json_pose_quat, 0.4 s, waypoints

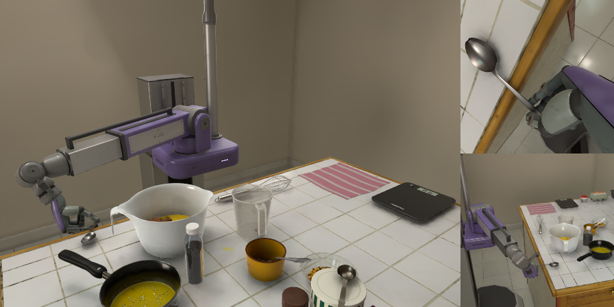R 337 -480 -11, 31 89 -33, 22 -40 -89, 6, tips 15 36 122, 23 60 122, 6 55 123, -8 31 78, -18 32 70. Camera 1303 -621 537, -78 52 -35, 55 83 -1
{"arm": {"position": [0.337, -0.480, -0.011], "rotation": [0.546, -0.814, -0.005, -0.196], "gripper": 0.006, "thumb": [0.015, 0.036, 0.122], "index": [0.023, 0.060, 0.122], "middle": [0.006, 0.055, 0.123], "ring": [-0.008, 0.031, 0.078], "little": [-0.018, 0.032, 0.070]}}

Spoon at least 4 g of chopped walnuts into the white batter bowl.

{"arm": {"gripper": 0.000, "thumb": [0.015, 0.040, 0.122], "index": [0.023, 0.058, 0.123], "middle": [0.006, 0.052, 0.123]}}
